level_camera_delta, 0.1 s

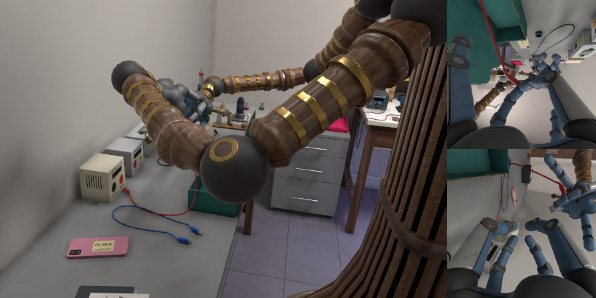R -121 484 1209, -37 26 -89, -66 -75 5, 29, tips 0 -24 179, 24 0 179, 0 24 179, -25 0 179. L -84 399 1091, 42 56 71, -77 63 -4, 0, tips 0 7 162, 127 0 171, 0 -8 162, -127 0 171. Base. Camera 1465, 2 42 91, 100 -5 0

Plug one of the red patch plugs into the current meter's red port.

R498494444490490500500t500500500i500500500m500500500r500500500 L495507476518477474500t500488490i499500501m500520482r502500501 B500500500
